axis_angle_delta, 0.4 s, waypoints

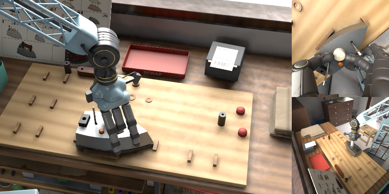R 495 -281 93, -3 -1 -100, -92 -40 3, 29, tips 0 -29 159, 30 94 177, 0 23 161, -30 95 176. Base. Camera -401 -324 1088, 71 -5 -71, -8 -100 -2

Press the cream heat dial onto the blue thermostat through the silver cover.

position: 0.0 0.0 0.3; rotation: -0.31 0.87 -0.38 0.1; gripper: 1.4; thumb: 0.0 2.2 -1.3; index: 0.0 0.0 0.0; middle: 0.0 -3.3 -2.2; ring: 0.0 0.0 0.0
